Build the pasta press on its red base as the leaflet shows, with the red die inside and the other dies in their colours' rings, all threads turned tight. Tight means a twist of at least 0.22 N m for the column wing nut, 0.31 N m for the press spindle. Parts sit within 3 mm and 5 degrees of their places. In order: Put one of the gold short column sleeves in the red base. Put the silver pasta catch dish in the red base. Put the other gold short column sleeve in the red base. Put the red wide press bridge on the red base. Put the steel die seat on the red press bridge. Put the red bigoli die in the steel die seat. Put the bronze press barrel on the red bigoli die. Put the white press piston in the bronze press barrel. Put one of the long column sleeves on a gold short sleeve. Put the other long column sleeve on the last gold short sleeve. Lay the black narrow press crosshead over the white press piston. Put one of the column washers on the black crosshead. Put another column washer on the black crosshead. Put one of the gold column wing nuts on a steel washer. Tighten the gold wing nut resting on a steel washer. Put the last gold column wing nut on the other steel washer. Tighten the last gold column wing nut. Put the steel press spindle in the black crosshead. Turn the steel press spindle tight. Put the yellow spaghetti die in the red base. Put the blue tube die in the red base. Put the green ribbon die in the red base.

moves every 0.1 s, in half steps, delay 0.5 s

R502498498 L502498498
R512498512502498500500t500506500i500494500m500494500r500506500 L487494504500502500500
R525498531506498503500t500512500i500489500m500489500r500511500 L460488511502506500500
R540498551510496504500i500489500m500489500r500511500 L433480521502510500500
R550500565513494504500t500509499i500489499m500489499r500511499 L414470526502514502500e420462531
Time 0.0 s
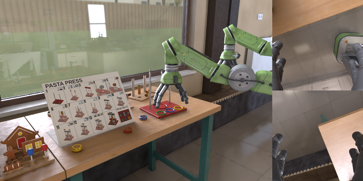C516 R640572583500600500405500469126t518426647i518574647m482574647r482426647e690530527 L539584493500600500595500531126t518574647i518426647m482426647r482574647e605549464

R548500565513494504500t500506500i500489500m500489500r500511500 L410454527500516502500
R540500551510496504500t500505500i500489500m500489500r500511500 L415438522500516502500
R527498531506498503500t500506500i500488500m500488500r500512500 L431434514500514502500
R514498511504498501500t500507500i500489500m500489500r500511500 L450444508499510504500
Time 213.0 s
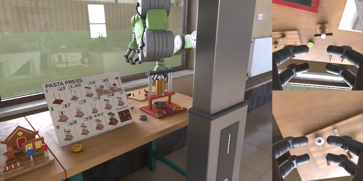C516 R546608661501600500412500453030t518477630i518523630m482523630r482477630e574523592 L491551576485597516432501427029t519523631i518477631m482477631r482523630e514525498

L376484440498468500500
L376482440496468497500
L377480438497468495500
L375478436497468495500
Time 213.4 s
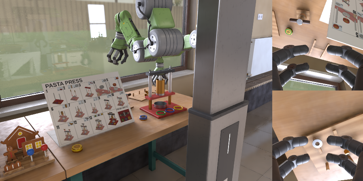C516 R545609660500600500412500453030t518477630i518523630m482523630r482477630e573524592 L465548564480597512450501413029t519523631i518477631m482477631r482523630e509523495

L377476436497468493500
L379474437497468491500
L379470435497468491500
Re497496504 L382464431498468489500e401454507
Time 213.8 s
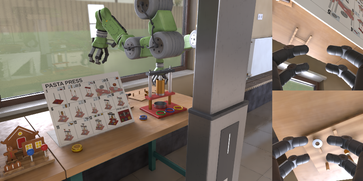C516 R545609661500600500412500453030t518477630i518523630m482523630r482477630e574524592 L440545552481598506470500404029t519523631i518477631m482477631r482523630e499519498

Re497498504 L389458428500470490500e403440500
Re497502504 L396454430502470490500e408430492
Re497504504 L408456434502472490500e415430489
L430464447501478492500e426450491
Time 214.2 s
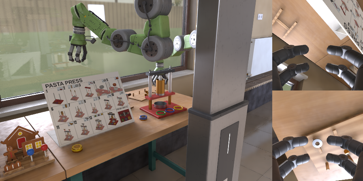C516 R545609661500600500412500453030t518477630i518523630m482523630r482477630e574524592 L415541539487599500493499400029t519523631i518477631m482477631r482523630e483509500

L452474463501486496500
L477486482500492498500
hold
L504494501
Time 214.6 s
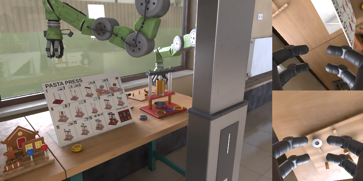C516 R545609661500600500412500453030t518477630i518523630m482523630r482477630e574524592 L394533525496600498514499401029t519523631i518477631m482477631r482523630e464496499

hold
hold
hold
R500498498 L504500501
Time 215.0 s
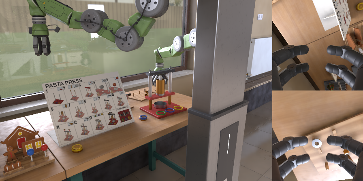C516 R545609660500600500412500453030t518477630i518523630m482523630r482477630e574524592 L387530520500600499521499402029t519523631i518477631m482477631r482523630e457491498

L506500503
R501498496
hold
hold
hold
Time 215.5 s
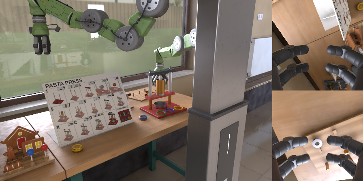C516 R545609661500600500412500453030t518477630i518523630m482523630r482477630e574524592 L387529521499600499520499402029t519523631i518477631m482477631r482523630e457491498

R504524501
R506548501
R506556499
R506546499502500500500
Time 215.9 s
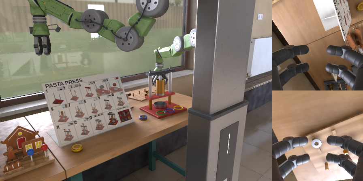C516 R545609660500600500412500453030t518477630i518523630m482523630r482477630e574524592 L387529521499600499520499402029t519523631i518477631m482477631r482523630e457491498

R504532499
R503518496e497510504
Re498506502
R503500496
